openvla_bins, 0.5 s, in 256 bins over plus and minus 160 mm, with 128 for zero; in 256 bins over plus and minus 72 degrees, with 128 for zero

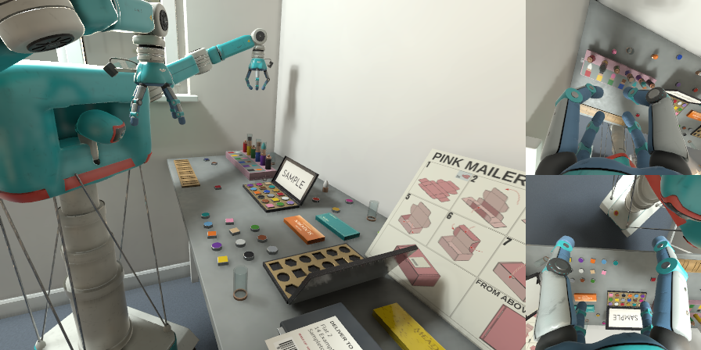R -263 -143 672, -4 94 33, 33 -30 90, 126, tips 0 -73 123, 72 0 123, 0 72 123, -72 0 123. L -27 -416 1286, -4 95 32, 100 3 2, 41, tips 0 27 123, 27 0 123, 0 -27 123, -28 0 123. Base. Camera 402, 4 -94 -33

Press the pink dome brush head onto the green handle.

127 128 128 128 128 128 255 128 128 128 128 128 128 128 128 128 128 128 128 127 128 128 128 128 128 83 128 128 128 128 128 128 128 128 128 128 128 128 134 130 124
